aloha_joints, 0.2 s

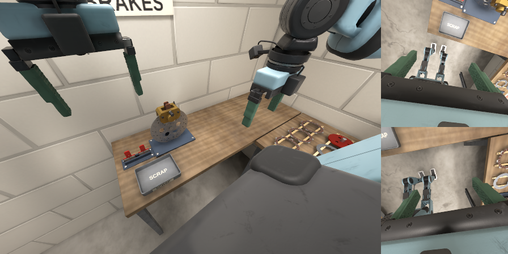R joints 41 115 9 132 126 -92 41, 293 -368 327, 0 0 -100, 0 -100 0, 110. L joints 153 4 -93 75 127 -99 73, 431 -39 421, 0 0 -100, 0 -100 0, 110. Torso joints 424. Base. Head -35 43. Camera 173 -48 538, 60 -42 -68, -57 -82 0
[2.673, 0.062, -1.625, 1.308, 2.223, -1.729, 1.282, 1.00, 0.720, 2.012, 0.164, 2.305, 2.196, -1.609, 0.718, 1.00, 0.424, 0.000, 0.000, 0.000, -0.612, 0.748]

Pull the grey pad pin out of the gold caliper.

[2.673, 0.062, -1.625, 1.308, 2.223, -1.729, 1.281, 1.00, 0.718, 2.012, 0.165, 2.305, 2.197, -1.608, 0.718, 1.00, 0.424, 0.010, -0.034, -0.009, -0.612, 0.748]
